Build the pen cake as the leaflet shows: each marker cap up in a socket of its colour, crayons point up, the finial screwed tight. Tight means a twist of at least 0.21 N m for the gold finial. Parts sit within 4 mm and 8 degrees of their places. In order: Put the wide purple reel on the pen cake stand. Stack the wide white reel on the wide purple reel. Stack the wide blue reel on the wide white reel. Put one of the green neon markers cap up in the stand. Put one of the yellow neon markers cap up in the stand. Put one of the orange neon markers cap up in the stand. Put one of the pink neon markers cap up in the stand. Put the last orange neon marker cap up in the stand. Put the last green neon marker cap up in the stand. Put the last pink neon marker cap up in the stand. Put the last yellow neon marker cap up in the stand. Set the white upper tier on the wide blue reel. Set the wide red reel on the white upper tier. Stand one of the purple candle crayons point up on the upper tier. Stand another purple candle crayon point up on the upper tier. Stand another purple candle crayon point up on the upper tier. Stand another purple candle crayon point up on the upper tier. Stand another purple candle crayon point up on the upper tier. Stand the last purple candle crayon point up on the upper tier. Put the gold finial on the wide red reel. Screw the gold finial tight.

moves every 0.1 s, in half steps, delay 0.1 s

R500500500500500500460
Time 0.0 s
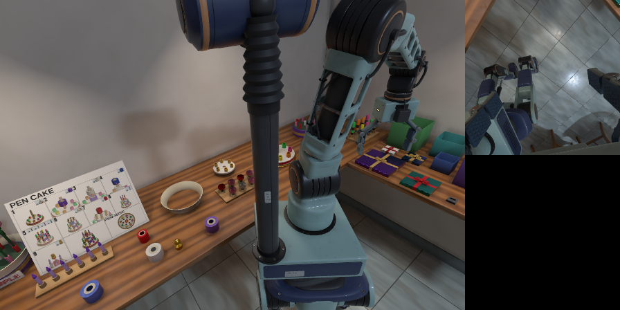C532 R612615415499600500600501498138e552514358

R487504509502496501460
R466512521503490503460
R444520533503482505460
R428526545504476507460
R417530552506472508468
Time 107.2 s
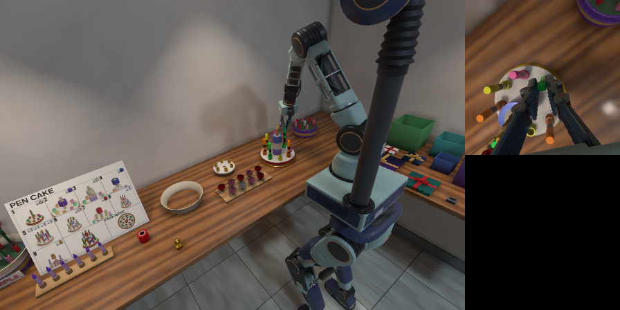C532 R557655553495595530598500518015e560531465

R498514501
R500516500
R500520500
R500524500
R500528500
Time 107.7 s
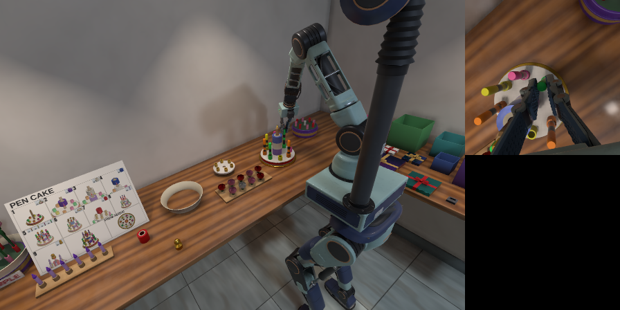C532 R557659553493595530598501518015e560533469

R500526500
R500516500
R501506498
hold
hold
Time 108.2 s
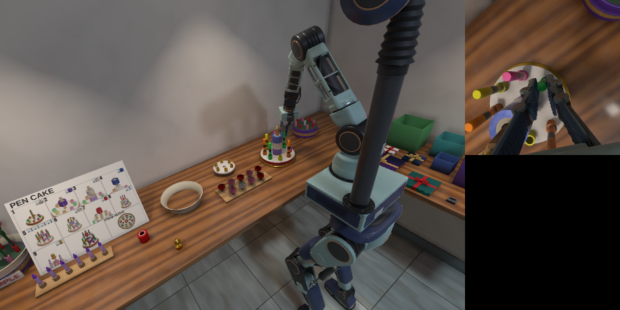C532 R557663553493595530598501518015e561534470

R500504500500500500514
hold
hold
hold
hold
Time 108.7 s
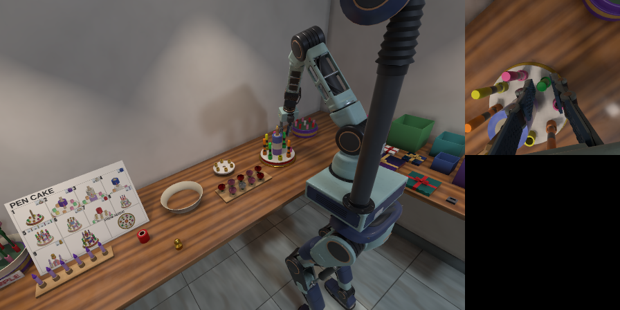C532 R557664553493595530598501518029e561534471

hold
R500474500
R502446501
R514422502500502500500
R531416509500504500505
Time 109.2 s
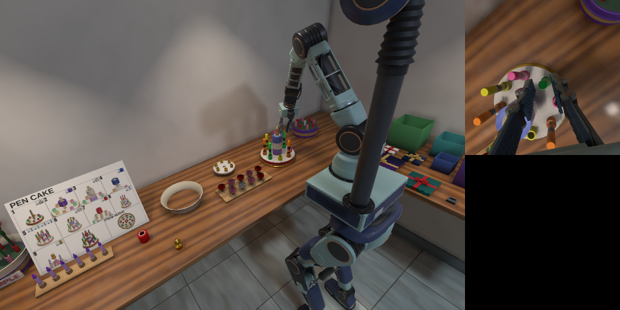C532 R558654553493595531598501518029e562530465

R557428518501508498500
R583454523502510499500
R598476528502512499500e526498512
R602490529502512499500e522506523
R601502531502512499500
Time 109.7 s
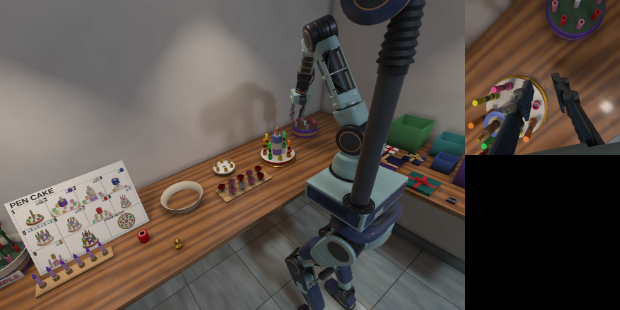C532 R580642560497594533600501509034e569527465

R604508530502514499500
R602510529504514499500
R602512529504514499500
R602510529504514499500
R598512528503512497500
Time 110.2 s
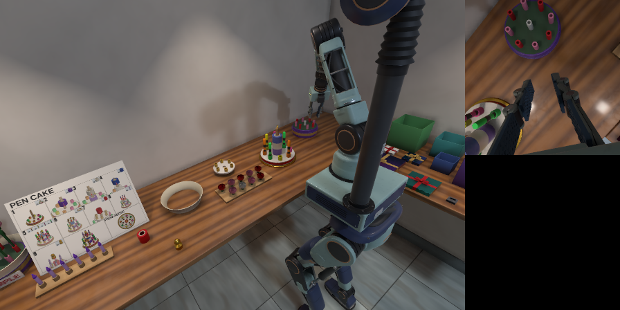C532 R608644568501593536600501496034e579531475

R602510529505512497500
R600510528504514499500
R603510527504514499500e536530540
R600512528504512499500
R599512530505512497500
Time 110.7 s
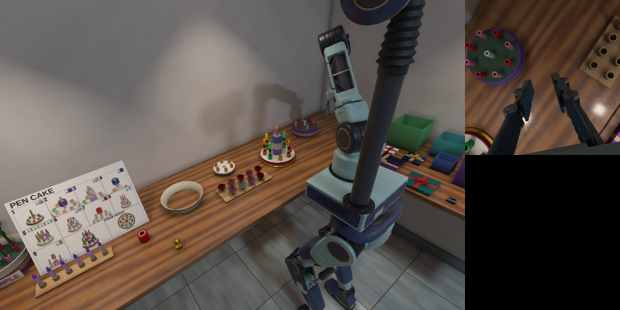C532 R636648577506592538599500484034e590539486

R604510530503514497500
R600510528504514499500
R602510529504514499500
R602510529505512497500
R602510529505512497500
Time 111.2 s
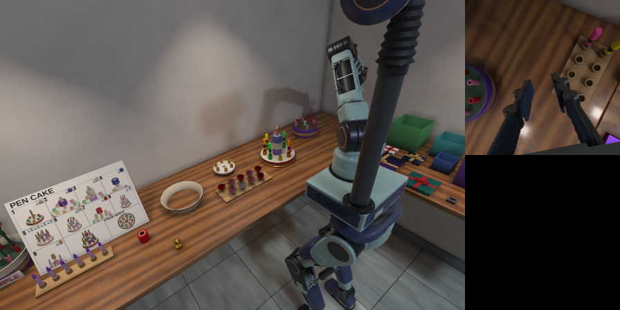C532 R664651585512591539596500472034e604551496

R600510528505514497500
R602512529505514497500
R599512530505512497500
R594516527504512499500
R567524520504508499500
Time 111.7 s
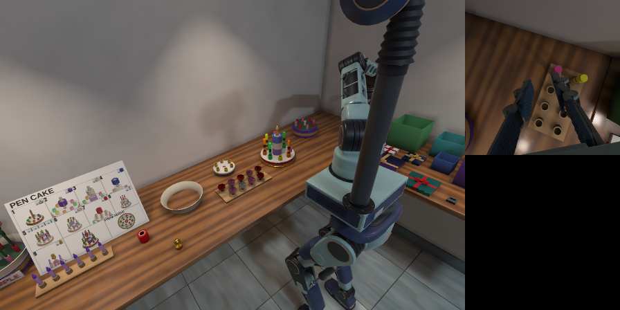C532 R691654593517590540592500460034e621569502

R542528513504506499500
R517518507
hold
R499500502501500498500
hold
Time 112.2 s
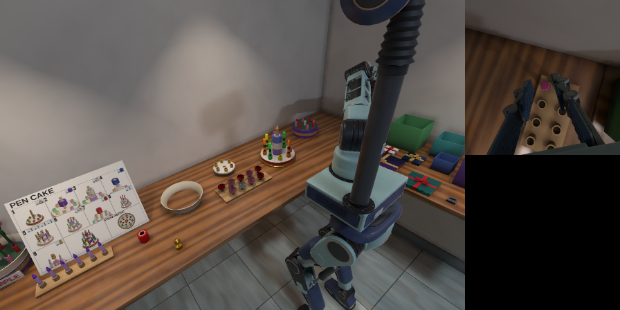C532 R697658595519589541591500458034e626575503

R500500500
R501502498
R500520500
R500538500e498520508
R502544499
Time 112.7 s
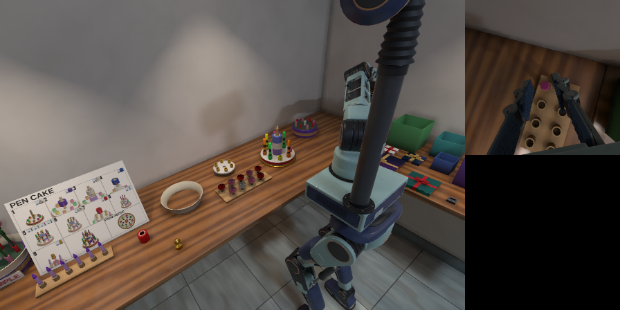C532 R697663595519589541591500458034e626577503

R502538499502500499500
R500522500
R500506500500500500500
hold
R501500498500500500472
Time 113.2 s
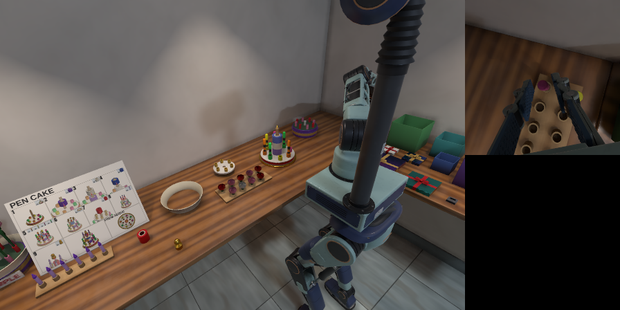C532 R697668595519589541591500458034e626579504

hold
hold
R499500502
hold
hold
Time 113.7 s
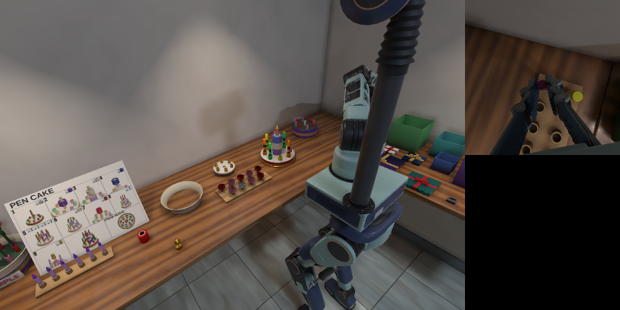C532 R697668595519589542591500458015e626579504

hold
hold
R500476500
R495452496
R469444486500496500500
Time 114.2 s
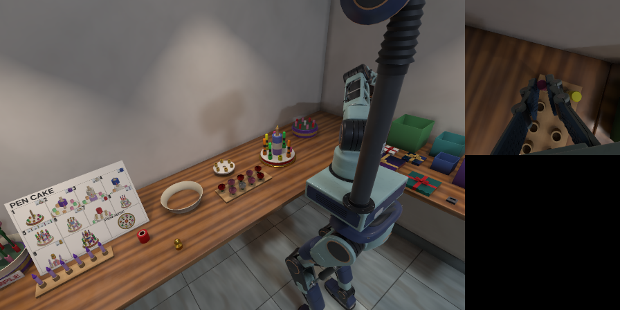C532 R697663594519589542591500458015e625576503

R437454474498492499500
R412470467498490499500
R401486461498488501500e436422476
R398496458498486501500e442430472
R396496458498484501500e448434465
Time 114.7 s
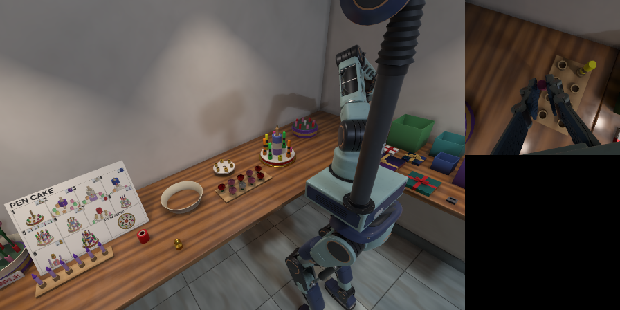C532 R674656585516589544595500467015e609553497

R398494458498486501500e455438463
R398496458498486501500e459444462
R397496460498486501500e460448461
R399496461499486502500e464456460
R400496459499486502500e467458457
